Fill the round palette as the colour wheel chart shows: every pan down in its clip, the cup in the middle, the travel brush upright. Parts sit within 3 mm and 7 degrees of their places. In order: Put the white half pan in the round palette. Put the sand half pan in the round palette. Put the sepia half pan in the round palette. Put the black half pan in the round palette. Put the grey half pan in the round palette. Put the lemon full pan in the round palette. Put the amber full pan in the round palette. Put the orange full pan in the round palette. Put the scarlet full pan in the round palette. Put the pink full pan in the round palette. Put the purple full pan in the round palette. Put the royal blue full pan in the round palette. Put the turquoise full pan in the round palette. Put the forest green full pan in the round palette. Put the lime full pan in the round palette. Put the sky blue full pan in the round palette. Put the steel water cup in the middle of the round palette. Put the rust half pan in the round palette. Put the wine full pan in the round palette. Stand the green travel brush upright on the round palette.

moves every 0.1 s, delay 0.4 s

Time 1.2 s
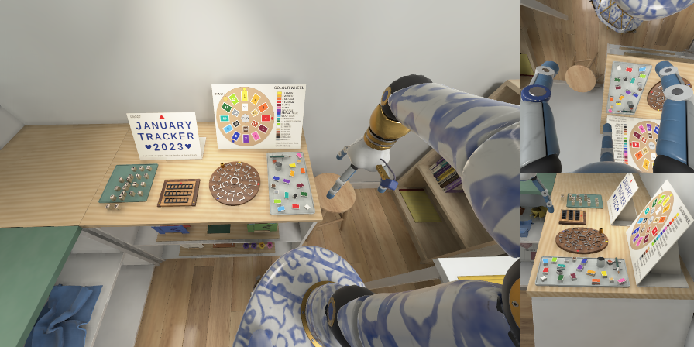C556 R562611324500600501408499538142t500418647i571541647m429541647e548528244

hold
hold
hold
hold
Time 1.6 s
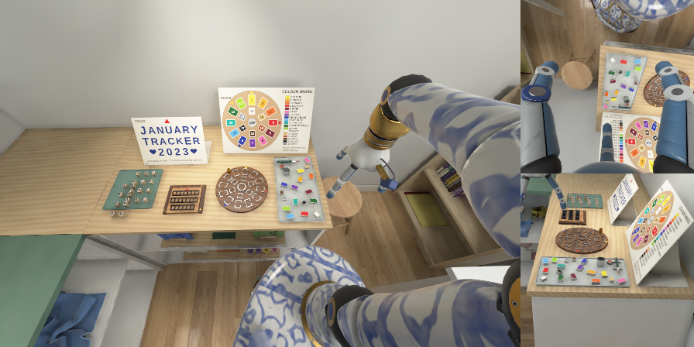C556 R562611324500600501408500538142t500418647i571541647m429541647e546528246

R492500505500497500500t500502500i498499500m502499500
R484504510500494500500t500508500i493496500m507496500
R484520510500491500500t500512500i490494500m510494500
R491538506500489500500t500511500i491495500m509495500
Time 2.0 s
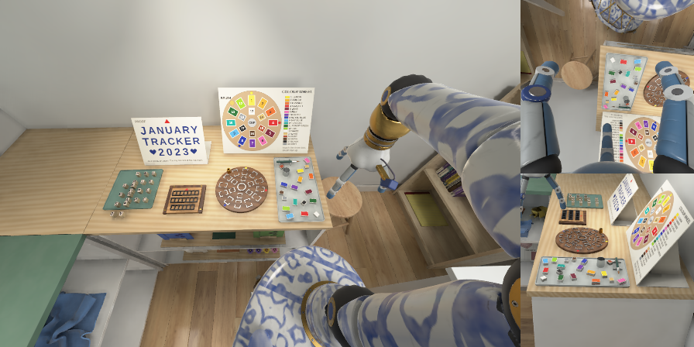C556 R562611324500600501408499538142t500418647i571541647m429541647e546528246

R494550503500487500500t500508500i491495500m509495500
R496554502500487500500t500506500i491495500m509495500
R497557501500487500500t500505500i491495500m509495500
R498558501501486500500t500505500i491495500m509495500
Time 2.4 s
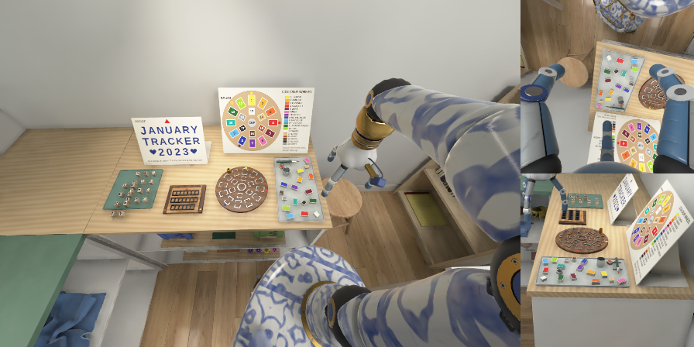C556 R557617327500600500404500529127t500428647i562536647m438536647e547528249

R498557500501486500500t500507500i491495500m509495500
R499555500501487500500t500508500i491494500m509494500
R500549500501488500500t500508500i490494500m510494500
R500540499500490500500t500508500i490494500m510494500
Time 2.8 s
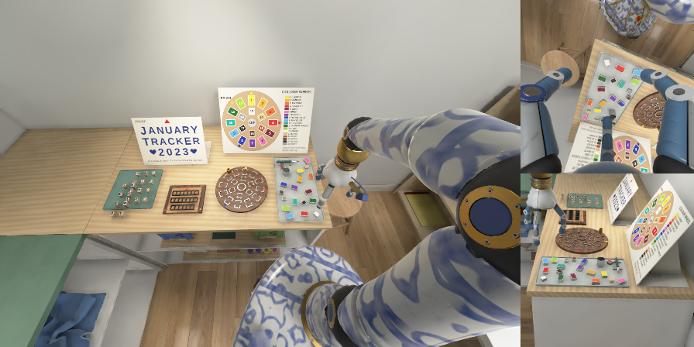C556 R555640328500600499401500511106t500437647i552530647m448530647e548529261

R500530499500493500500t500508500i490494500m510494500
R500521500501496500500t500508500i489494500m511494500
R500512500501498500500t500510500i489494500m511494500
R500505500t500512499i489494499m511494499
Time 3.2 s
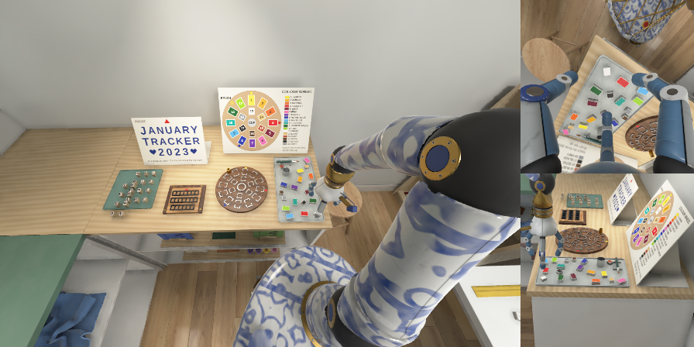C556 R554662328500600499400500492082t500446647i540523647m460523647e552534276

R500502500t500512499i493496499m507496499
Rt500512500i495497500m505497500
Rt500512500i496498500m504498500
R500500500t500503500i499499500m501499500
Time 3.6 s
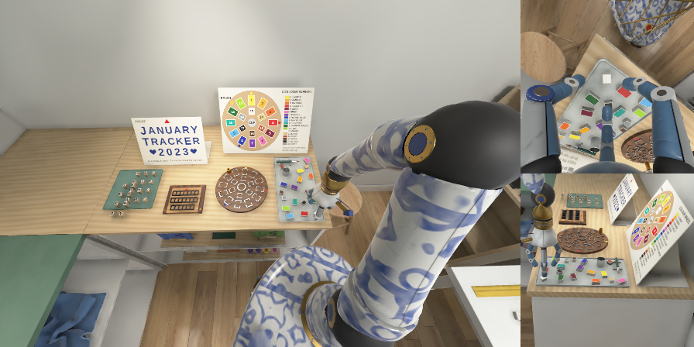C556 R554670328500600500401500487055t500457647i528516647m472516647e553538285

Rt500508497i487492495m513492495
Rt500502500i499499500m501499500
Rt500504499i495497498m505497498
Rt500513495i486492492m514492492
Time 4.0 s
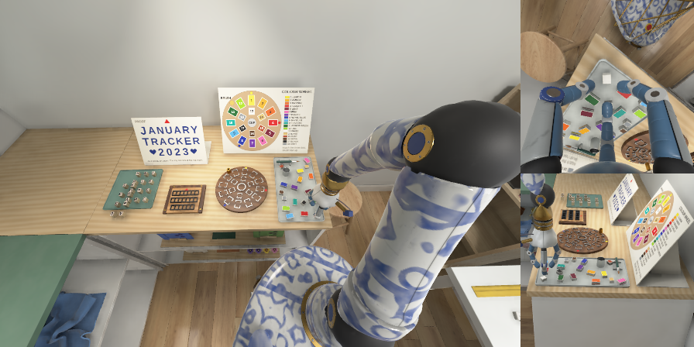C556 R554670328500600500401500487035t500473647i521512647m479512647e553538285

R500502500t500501501i503502501m497502501
R501512499500498500500t500503499i497499499m503499499
R501522499500497500500t500494503i511507505m489507505
R501521500500497500500i507504503m493504503
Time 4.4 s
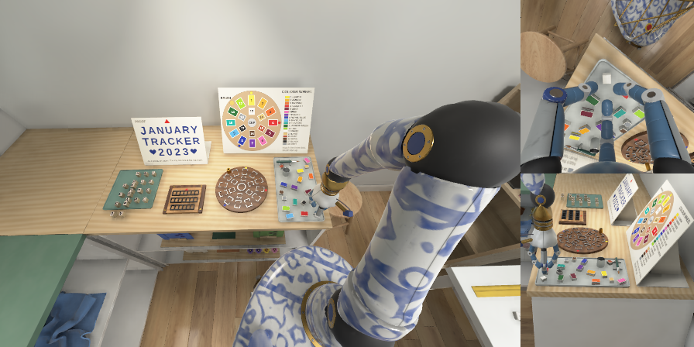C556 R554670328500600500401500487023t500477645i515509645m484509645e553538285

R500513500
R500507500
R500506500
hold
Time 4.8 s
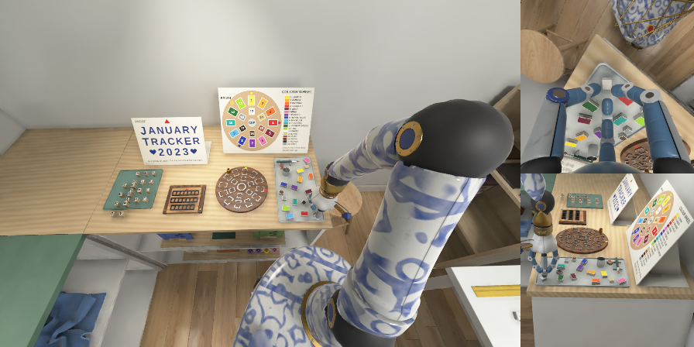C556 R555676328500600499401500484021t500479645i515509645m485509645e554541289

R500501499
hold
hold
Rt500502500i498499500m502499500
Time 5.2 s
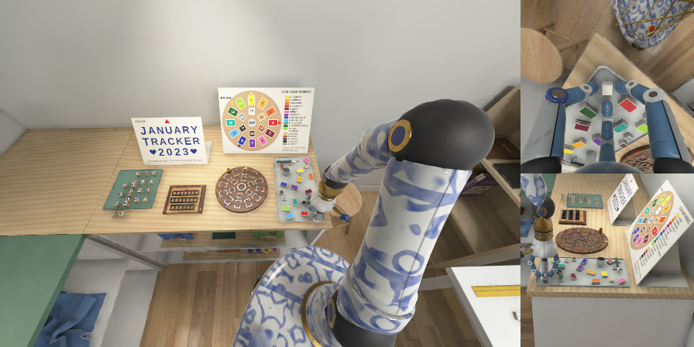C556 R555680328500600500401500483029t500477646i519511646m481511646e554543293

Rt500507500i493496500m507496500
Rt500502500i498499499m502499499
Rt500504498i494497497m506497497
Rt500503500i497498500m503498500
Rt500503501i498499501m502499501
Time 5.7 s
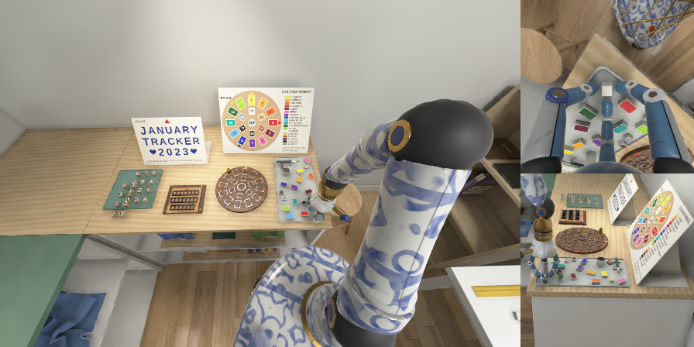C556 R555680328500600500401500483027t500478646i519511647m481511647e554543293

Rt500497501i503501501
Rt500500499i499499500
Rt500504498i495496498m504497498
Rt500508497i490494495m508495495
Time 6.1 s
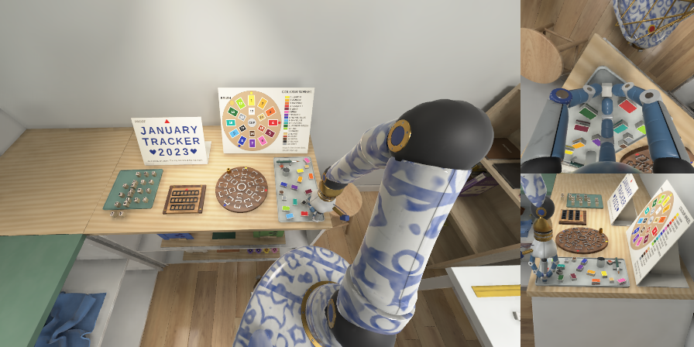C556 R555680328500600500401500483017t500483646i514509646m487508646e554543293

R501499500i492495496
R501493500m505497497
R499486501500501500500t500504499i496496498m502499500
R492480504500504500500
R483479510500507500500
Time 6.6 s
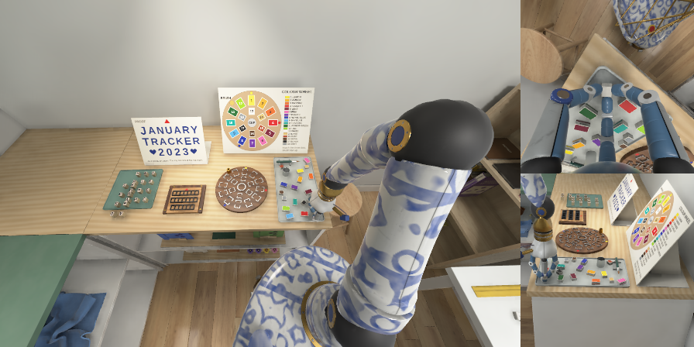C556 R555680328500600500401500483014t500483646i513508646m489506645e554543293

R470483518500511500500
R458490524500514500500
R449496529500516500500t500505498i495494497m504498498
R444498533500518500500t500506497i494494496m505498497e466512516
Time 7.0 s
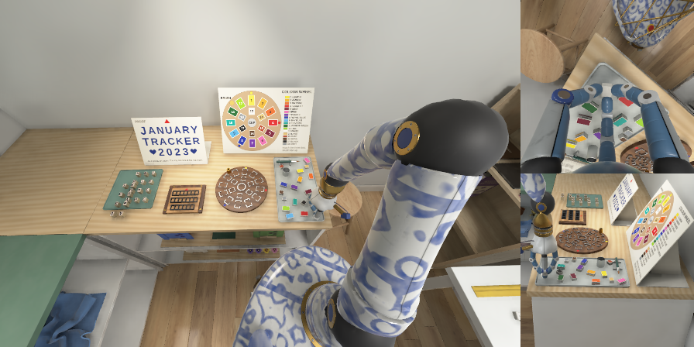C556 R554675329500600500401500486013t500483646i513508646m489506645e553541289

R443500533500518500500
R442500533501518500500i493494496
R443500533501518501500t500506497
R442500534501518501500
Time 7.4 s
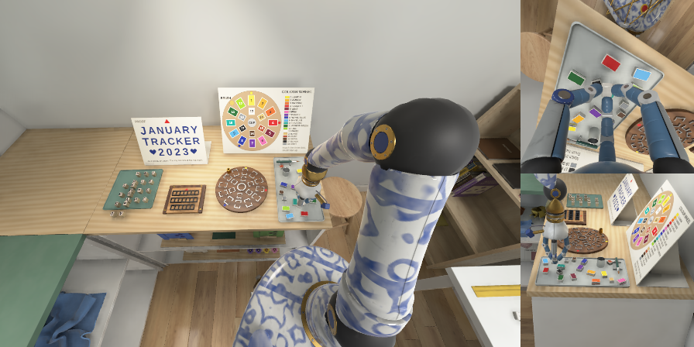C556 R537670338500600500400500505013t500483646i513508646m489506645e544541290

R443500534501517500500
R444500533501517500500
R450501529501515501500
R459502524501513501500
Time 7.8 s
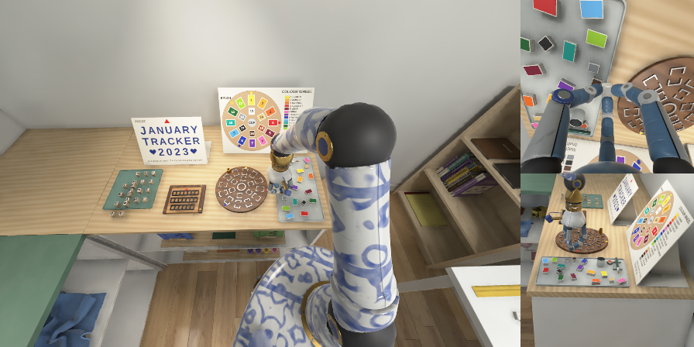C556 R513669351501600499405501530013t500484646i513508646m490506645e530548297

R470502518501509501500
R480503512501506501500
R490504507
R497505502t500505498i495494497m502498499
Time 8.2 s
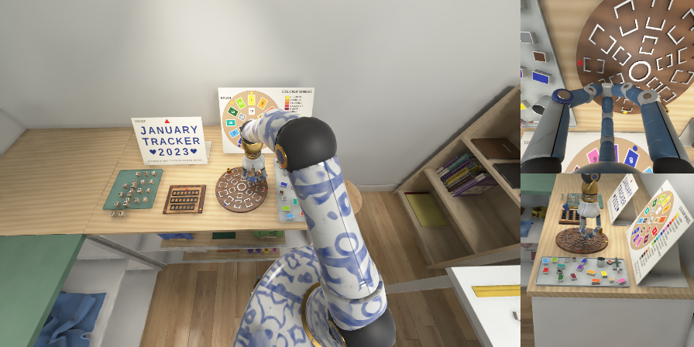C556 R490670364501600499415501552013t500484646i513508646m490506645e517560304

R501505500i496495498m500499500
R501504500t500504498
R500503500m501499499
R500502500
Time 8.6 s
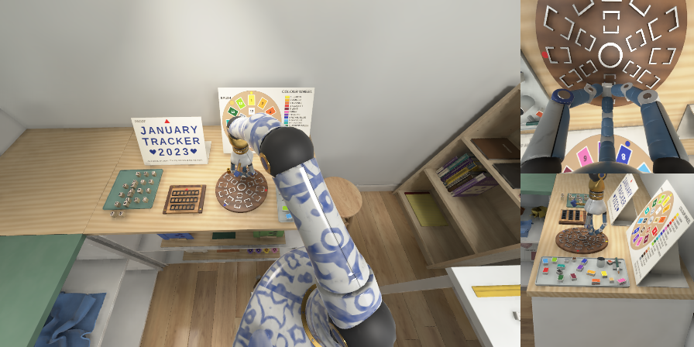C556 R480671370500600499420500560013t500484646i513508646m490506645e511567307

hold
R501501500
hold
hold
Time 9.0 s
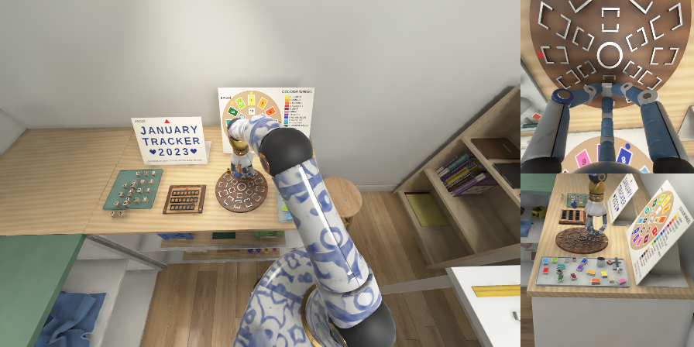C556 R480673370500600500420500560013t500484646i513508646m489506645e511567307

hold
R498501498500499500500
R496502496500498500500
R496505497500498500500
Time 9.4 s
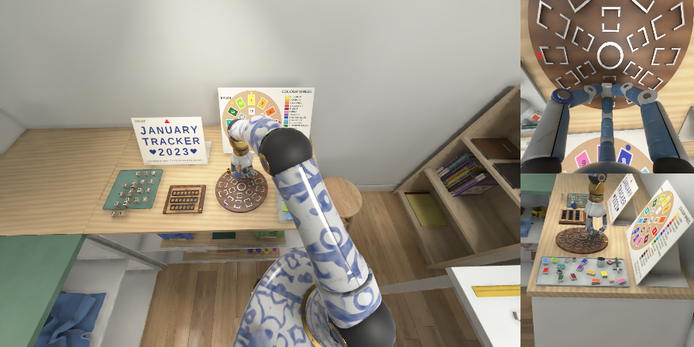C556 R480673370500600500420500560013t500483646i513508646m489506645e511568308

R498508499
R500509500e494505501
R500507500e495504500
R500504500t500505498i496494497m501500500
hold
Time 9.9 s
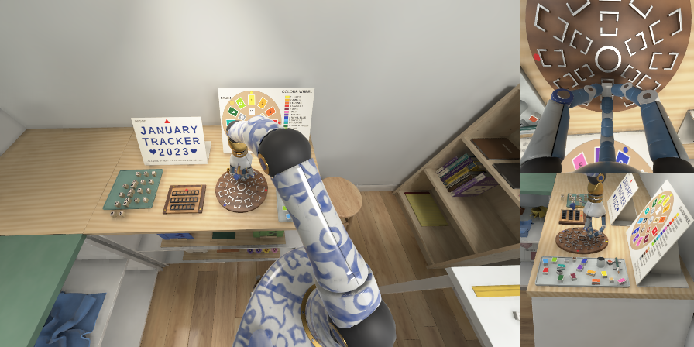C556 R479674369500600500419500559013t500483646i513508646m489506645e511568307

hold
Rt500506498i495494497m502498499
R501501500t500507497i494493496m503498498
Rm504498498
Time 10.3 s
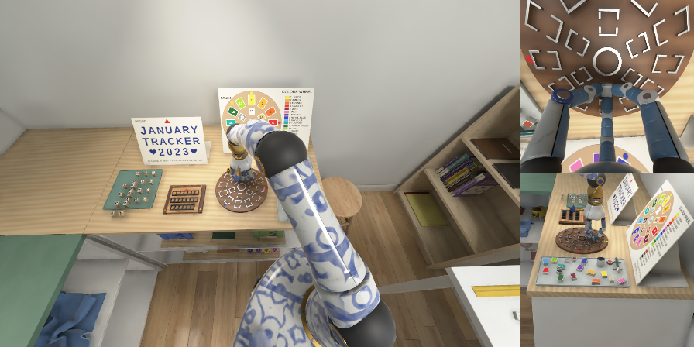C556 R479677369500600500419500558013t500483646i513508646m489506645e509570308

hold
Rm503498499
Rt500505498i495495497m502499499
R500501500500499499500t500502499i498498499m501500499
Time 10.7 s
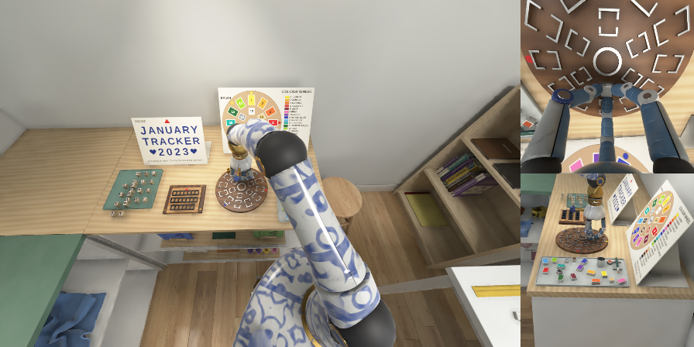C556 R479677369499600500419500558013t500484646i513508646m489506645e509570308

Rt500499500i501500500m499500500
Rt500499500i501501500m499501500
R501500500t500498500i502501500m498501500
R500499500t500498500i503501501m498502500
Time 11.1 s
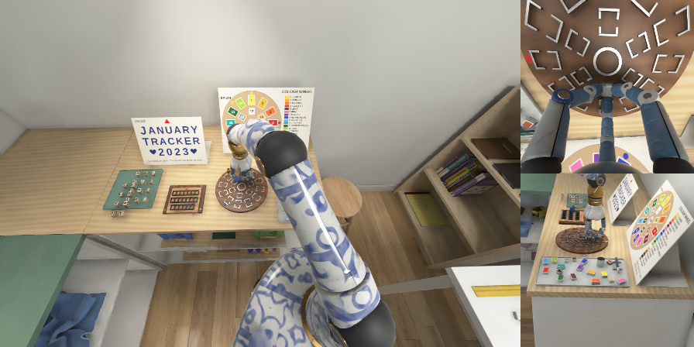C556 R479677369500600500419500558013t500484646i513508646m490506645e509570308

R500497500t500496500i505502501m496502500
R500493500i505502500m496502500
R502488500500502500500i503502500m495503501
R510486502500507500500i502501500m496503501
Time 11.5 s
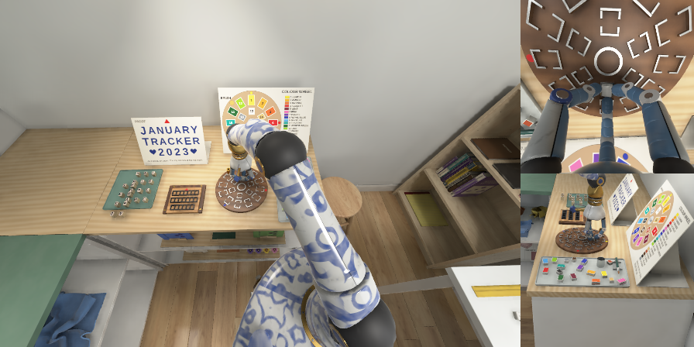C556 R479677369500600500418500558017t500481646i514509646m488507645e509570308

R522487505500512500500m496502501
R535490508500519500500t500499500
R545495510500524500500m498501501
R553497512500528500500
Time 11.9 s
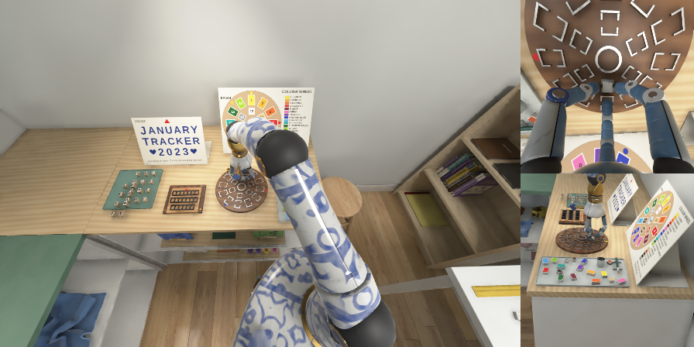C556 R480674369500600500420500560026t500478646i519511646m483510645e510568307

R558499513500529500500
R560500514500530500500
R560500514500530500500
R559500513500530499500
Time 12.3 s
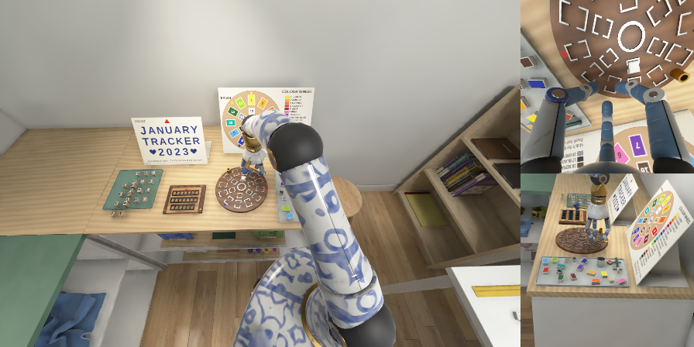C556 R495671373500600500440500580029t500477646i519511646m480511646e515564307

R560499513500530499500
R560500514500530500500
R557501513500529500500
R551503512500526499500
